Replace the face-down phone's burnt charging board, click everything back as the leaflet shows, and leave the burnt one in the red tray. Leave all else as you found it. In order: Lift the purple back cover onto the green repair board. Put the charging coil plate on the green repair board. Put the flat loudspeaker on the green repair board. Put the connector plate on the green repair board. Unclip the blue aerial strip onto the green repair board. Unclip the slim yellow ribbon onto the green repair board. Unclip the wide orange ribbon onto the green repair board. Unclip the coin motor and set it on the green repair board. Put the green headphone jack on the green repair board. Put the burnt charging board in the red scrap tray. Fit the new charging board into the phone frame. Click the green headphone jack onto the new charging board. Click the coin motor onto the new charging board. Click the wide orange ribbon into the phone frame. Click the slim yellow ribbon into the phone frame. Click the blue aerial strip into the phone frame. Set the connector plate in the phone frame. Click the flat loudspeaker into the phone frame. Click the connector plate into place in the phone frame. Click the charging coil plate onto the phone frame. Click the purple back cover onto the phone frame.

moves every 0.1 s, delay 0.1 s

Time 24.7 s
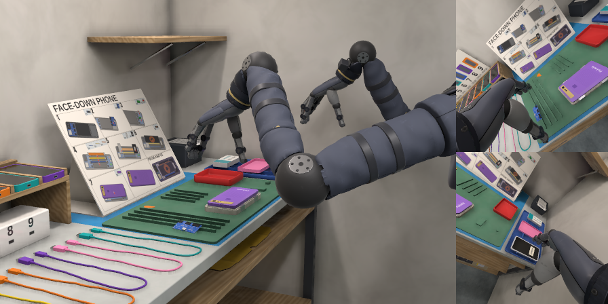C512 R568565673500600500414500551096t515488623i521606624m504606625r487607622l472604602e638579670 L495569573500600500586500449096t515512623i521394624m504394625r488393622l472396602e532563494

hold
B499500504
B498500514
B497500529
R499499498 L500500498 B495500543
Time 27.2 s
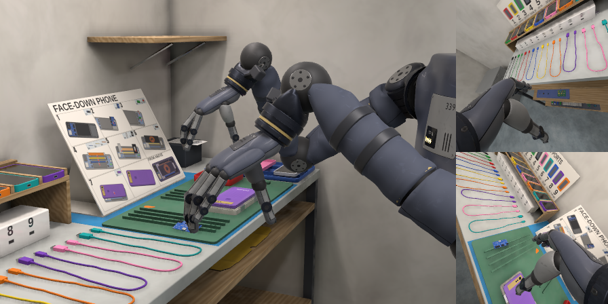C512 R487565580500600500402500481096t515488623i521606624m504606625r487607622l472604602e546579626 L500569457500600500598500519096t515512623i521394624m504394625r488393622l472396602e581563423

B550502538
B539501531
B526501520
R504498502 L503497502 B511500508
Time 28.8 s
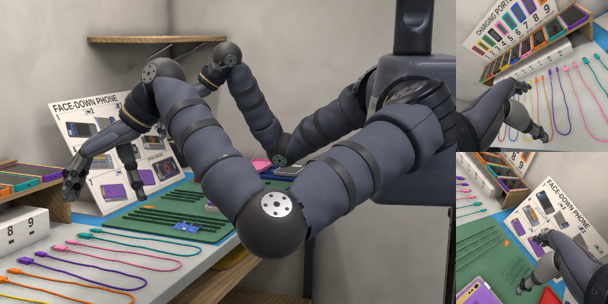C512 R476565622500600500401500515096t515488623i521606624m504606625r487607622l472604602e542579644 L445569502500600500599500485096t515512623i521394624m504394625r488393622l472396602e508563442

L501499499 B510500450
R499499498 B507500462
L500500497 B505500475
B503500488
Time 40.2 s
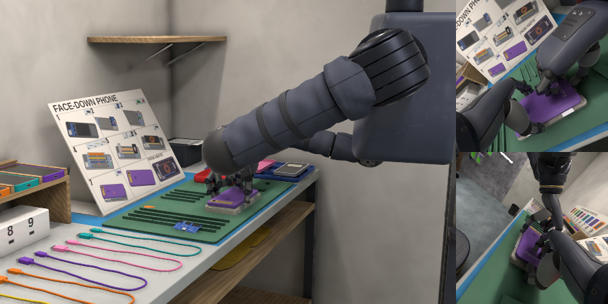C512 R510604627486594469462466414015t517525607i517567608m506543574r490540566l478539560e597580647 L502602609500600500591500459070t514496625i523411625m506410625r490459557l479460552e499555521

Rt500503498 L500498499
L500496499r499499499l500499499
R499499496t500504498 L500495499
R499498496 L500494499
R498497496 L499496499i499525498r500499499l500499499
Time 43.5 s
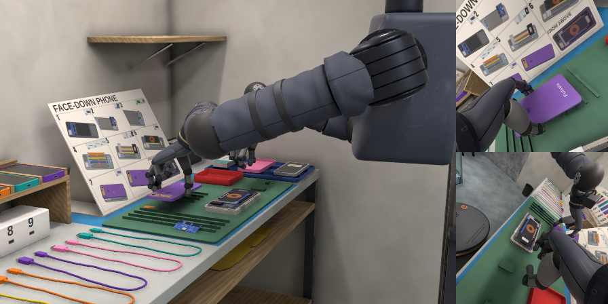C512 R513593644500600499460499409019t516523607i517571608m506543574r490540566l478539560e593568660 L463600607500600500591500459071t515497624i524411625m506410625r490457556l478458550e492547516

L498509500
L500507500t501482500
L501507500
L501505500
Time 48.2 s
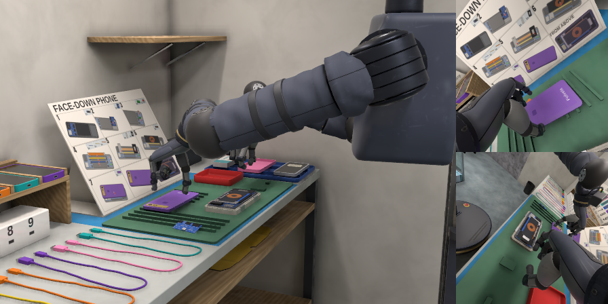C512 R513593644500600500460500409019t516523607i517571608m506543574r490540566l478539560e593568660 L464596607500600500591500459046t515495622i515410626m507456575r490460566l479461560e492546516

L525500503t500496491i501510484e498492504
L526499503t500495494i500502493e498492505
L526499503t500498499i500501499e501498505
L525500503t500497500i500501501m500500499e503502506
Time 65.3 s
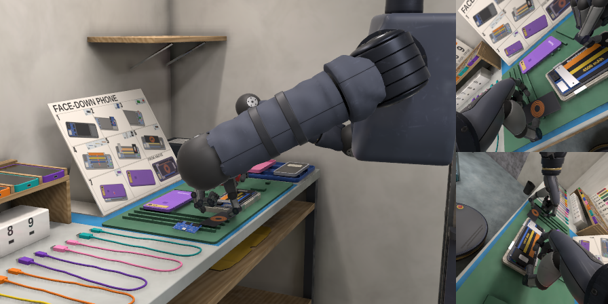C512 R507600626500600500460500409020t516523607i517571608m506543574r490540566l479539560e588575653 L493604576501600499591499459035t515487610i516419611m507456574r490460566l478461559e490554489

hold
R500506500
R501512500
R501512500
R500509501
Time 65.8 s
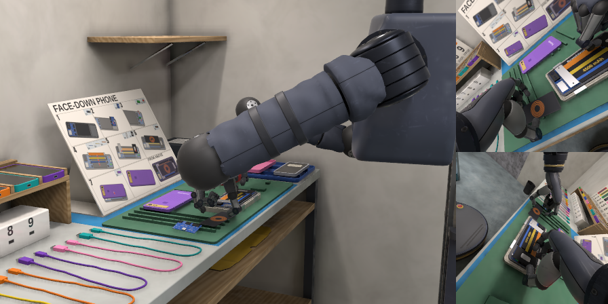C512 R507603626500600500460500409020t516523607i517571608m506543574r490540566l478539560e589575653 L493604576501600499591499459035t515487610i516419611m507456574r490460566l478461559e490554489

R500506500
R500504500
R500503500
Ri499501500
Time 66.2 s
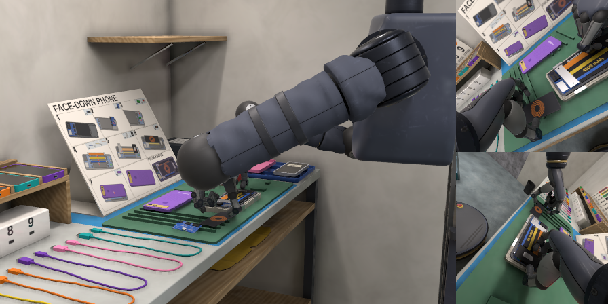C512 R507605626500600500460500409019t516523607i517570607m506543574r490540566l478539560e590576652 L493604576501600499591499459035t515487610i516419611m507456574r490460566l478461559e490554489

hold
Ri499501501
Rt501504500i500497501
Rt501505500i500496501
Rt500502500
Rt500500499i500496501
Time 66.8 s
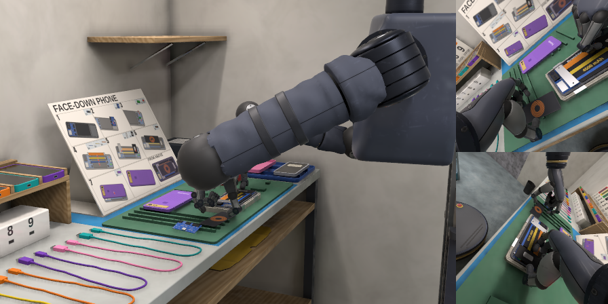C512 R507605626500600499460499409017t517524607i517568607m506543574r490540566l478539560e590576652 L493604576501600499591499459035t515487610i516419611m507456574r490460566l478461559e490554489

Rt500499499i500496501
Ri500496501
R501503501i500498500
Rt500503499i500498499r500500499
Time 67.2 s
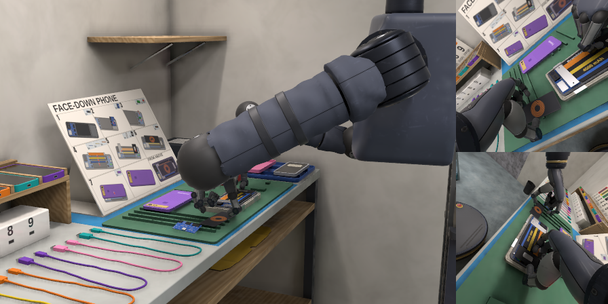C512 R507605626500600499460499409016t517523606i517565607m506543574r490540566l479539560e590576652 L493604576501600500591499459035t515487610i516419611m507456574r490460566l478461559e490554489

Rt501507499i501495498m500500497r500500497l500500497
Rt501510497i501492497l501500497
Rt501506499i501495499m500500497r500500497
Rt500502500i500497500m500500497r500500497l501501498
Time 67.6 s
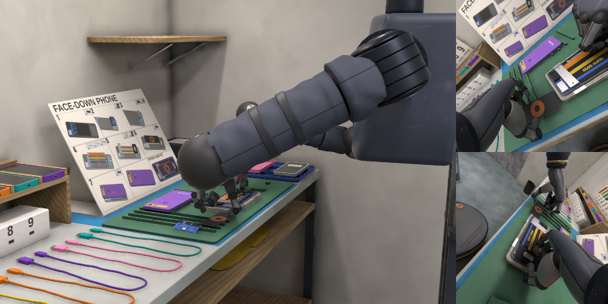C512 R507605626500600499460499409013t517526606i518565607m506543571r490540563l479539557e590576652 L493604576501600499591499459035t515487610i516419611m507456574r490460566l478461559e490554489

R500502500m500500497
R500501500i500497499r500501498
R500499500
R500498500
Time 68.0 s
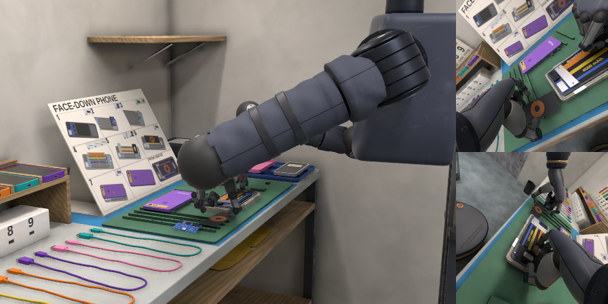C512 R507605626500600500460500409013t516526607i517565607m506543568r490541561l479540555e590576652 L493604576501600499591499459035t515487610i516419611m507456574r490460566l478461559e490554489

R500496500
R500495500
R500495500
R500497500m500500501
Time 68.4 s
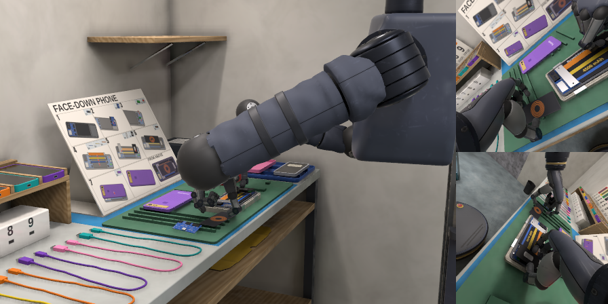C512 R507604626500600500460500409013t517526607i517565607m506543568r490541561l479540555e590575653 L493604576501600499591499459035t515487610i516419611m507456574r490460566l478461559e490554489

R500497500
R500497500
R500498500
hold
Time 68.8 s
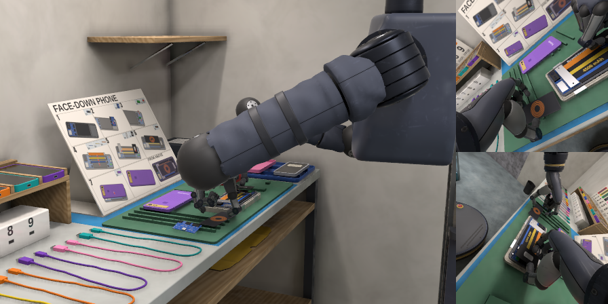C512 R507603627500600500460500409013t517526607i517565607m506543569r490541561l479540555e589575653 L493604576501600499591499459035t515487610i516419611m507456574r490460566l478461559e490554489

hold
R500499500
R500497500t500501498m500500499
R500494500
R500492500l500500499
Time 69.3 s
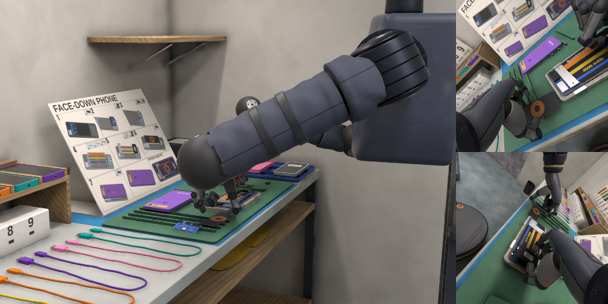C512 R507602627500600500460500409013t517526606i517565607m506543569r490541561l479540555e589575653 L493604576501600499591499459035t515487610i516419611m507456574r490460566l478461559e490554489

R500494499
R500497499m500501499
Rr500501499l500500499
Rm500500499
Rm500500499
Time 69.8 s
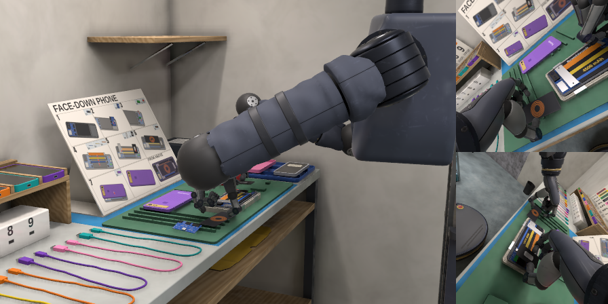C512 R507600626500600500460500409013t517526606i517565607m506544567r490542560l479540554e588574654 L493604576501600499591499459035t515487610i516419611m507456574r490460566l478461559e490554489

hold
Rm500500499r499500499
Rt499501500
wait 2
R500495500
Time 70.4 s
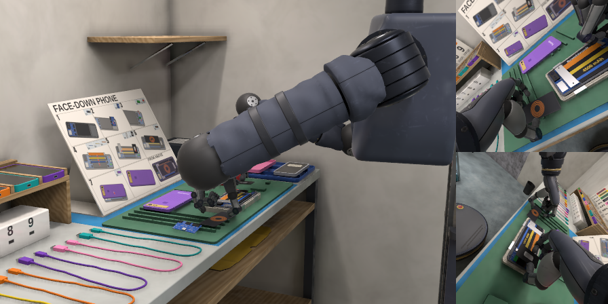C512 R507600626500600500460500409013t517526606i517565607m506544566r490542559l478540554e588574654 L493604576501600499591499459035t515487610i516419611m507456574r490460566l478461559e490554489

R501491501
R503491506
R507495513500499500500
R514501523500498500500e513495505
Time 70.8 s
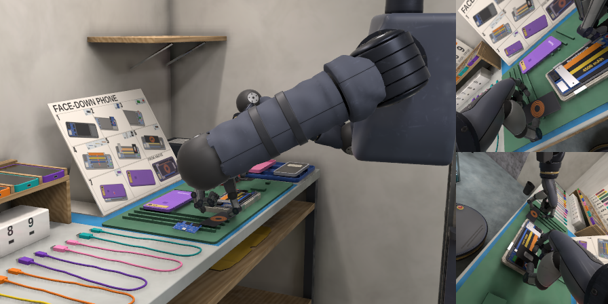C512 R508597627500600500460500409013t517526606i517565607m506544566r490542559l478540554e588573655 L493604576501600499591499459035t515487610i516419611m507456574r490460566l478461559e490554489

R518506532500497500500
R519511533499497500500
R517515531500498500500
R513518522500498500500
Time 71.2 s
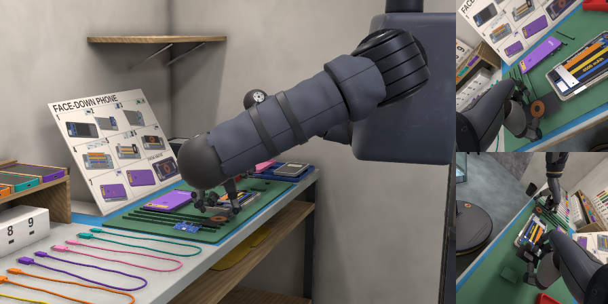C512 R514599639499600499463499407013t517526606i517565607m506544566r490542559l478540554e595571658 L493604576501600499591499459035t515487610i516419611m507456574r490460566l478461559e490554489

R508517513
R503514506
R501510502501500499500
R500507500
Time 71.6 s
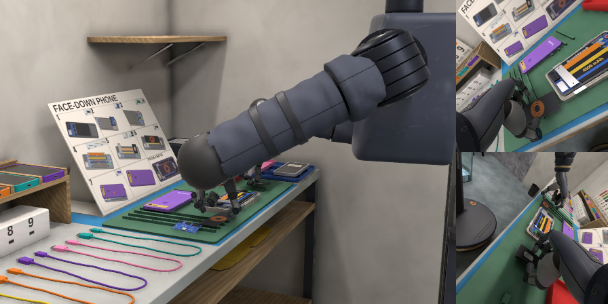C512 R518606646499600499465499406013t517526606i517565607m506544566r490542559l478540554e599570658 L493604576501600499591499459035t515487610i516419611m507456574r490460566l478461559e490554489

R500505500
R500504500
R500503499
hold
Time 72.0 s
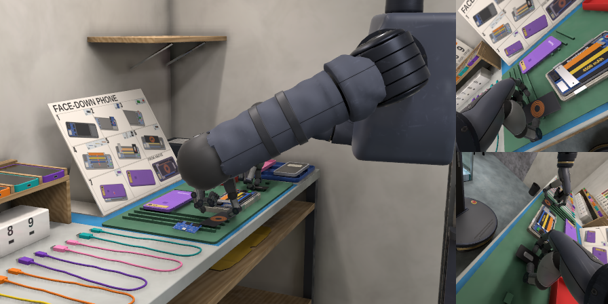C512 R518608646500600499465500406013t517526606i517565607m506544566r490542559l478540554e599570657 L493604576501600499591499459035t515487610i516419611m507456574r490460566l478461559e490554489

hold
R500501500500500500500
hold
Rt500501500i500499500
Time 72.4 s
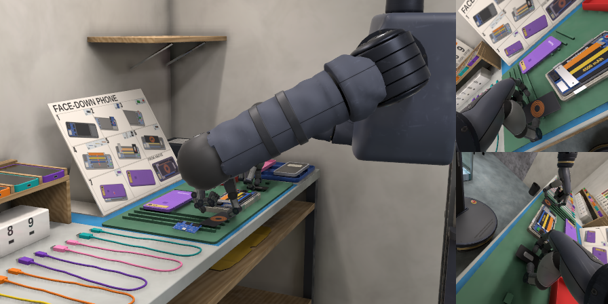C512 R518608646500600500465500406013t517526606i517565607m506544566r490542559l478540554e599571657 L493604576501600499591499459035t515487610i516419611m507456574r490460566l478461559e490554489

Rt500499500i500501500
Rt500497500i500502500
R500501499t500496500i500504500
R500500499t499495500i499506500
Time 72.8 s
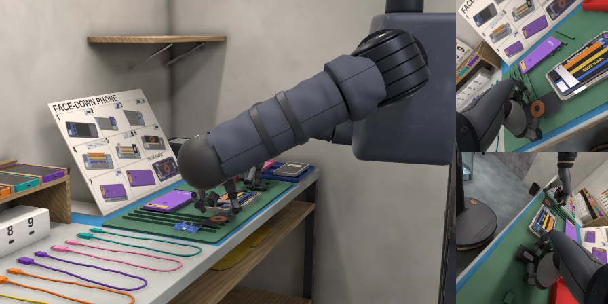C512 R518609646500600500465500406015t517525606i517566607m506544566r490542559l478540554e599571657 L493604576501600499591499459035t515487610i516419611m507456574r490460566l478461559e490554489

Ri499506500m500500504r500500502l500499502
Rt500498500m500500506l500499504
Rm500500506
R500499500m500500504r500500502l501500504
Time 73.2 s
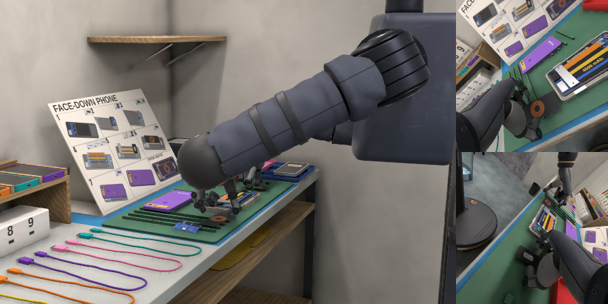C512 R518609646500600500465500406023t516521606i517573607m506544570r490541560l478539556e599571657 L493604576501600499591499459035t515487610i516419611m507456574r490460566l478461559e490554489

Rl501500502
R500497500r500500502
R500495500m500500501r500500502l500500501
R500491500r500500502
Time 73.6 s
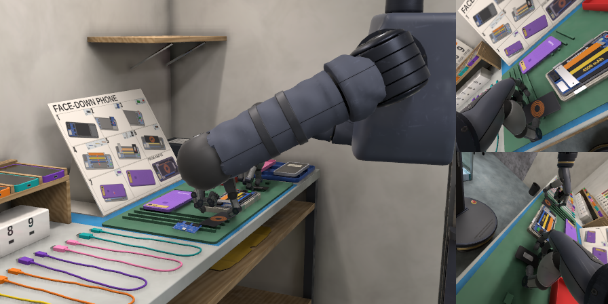C512 R518608646500600500465500406023t516520606i516573607m506544573r490541563l479539559e599570657 L493604576501600499591499459035t515487610i516419611m507456574r490460566l478461559e490554489

R501490500
R501493500r500499501
R500497500r500499501
hold
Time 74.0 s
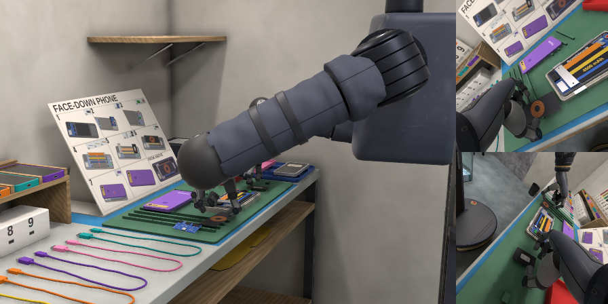C512 R518605646500600500465500406023t516520606i516573607m506544574r490541565l478539560e599569658 L493604576501600499591499459035t515487610i516419611m507456574r490460566l478461559e490554489

Rr500500501
Rr500500501
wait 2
R500489500t501505500i501495500 L498486496
R500479498 L497474492e493486494
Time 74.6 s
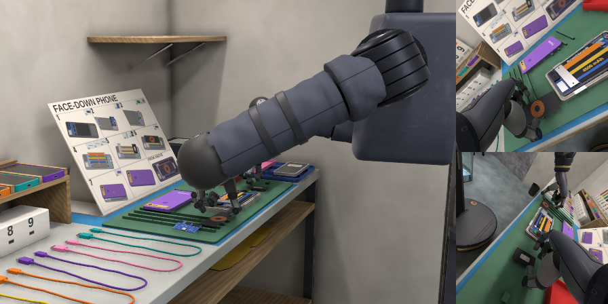C512 R518604646500600500465500406023t516520606i516573607m506544574r490540566l478539560e599569658 L493604576501600499591499459035t515487610i516419611m507456574r490460566l478461559e490554489

R497478492i500495500 L496474491e493485493
R494485483500501500500t500502500i500497500 L497483493e496490494
R489493469499502500500 L498492496
R485498458499502500500t499498500
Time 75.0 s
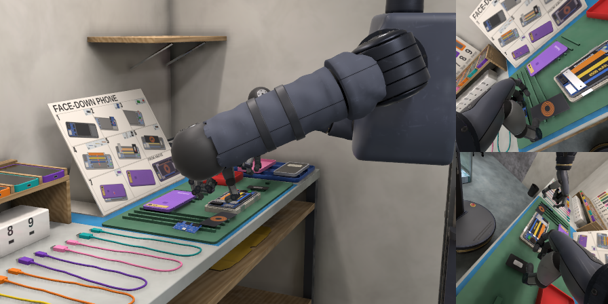C512 R517597643500600500464500407015t517525606i517568607m506544574r490540566l478539560e597568660 L492595573501600500591499459035t515487610i516420611m507456574r490460566l478461559e488549486

R483500453500502500500t500500499i501497499m500500499r500500499l501500499e482517485
R483500451500503501500t500501500i500500501m500500501r500499500l501500500e480518483
R483500451i500499500m500500499r500500499e479516482
R484500452499502500500i499501501m500500501r500500501
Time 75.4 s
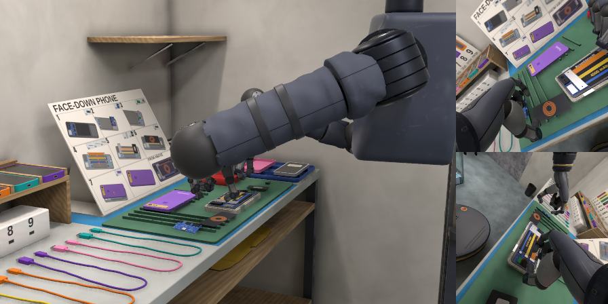C512 R509596621500600499460499408014t517526606i518566608m506544574r490540566l479539559e588576652 L492594573501600499591499459035t515487610i516420611m507456574r490460566l478461559e488548486

R485501455499503500500
R486504460i500501500
R489506471
R494508482500501501500
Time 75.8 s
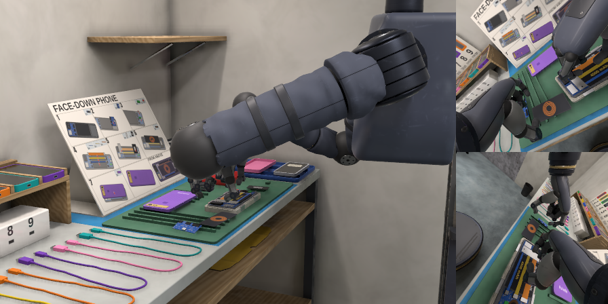C512 R503597605500600499458499409014t517527606i517567608m506544575r490540566l479539560e581579646 L492594573501600499591499459035t515487610i516420611m507456574r490460566l478461559e488548486

R498508492
R500506498
R500503500
hold
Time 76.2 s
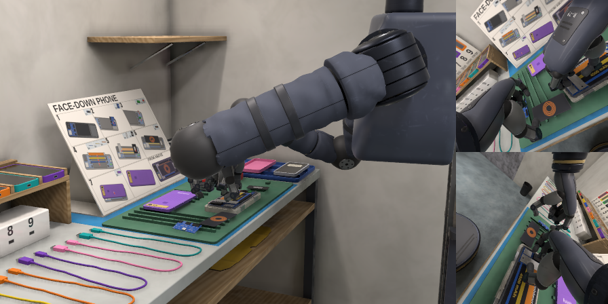C512 R502600600499600499457499410014t517527606i517567608m506544575r490540566l479539560e580581643 L492594573501600499591499459035t515487610i516420611m507456574r490460566l478461559e488548486

hold
hold
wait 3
R500507501
R500513501
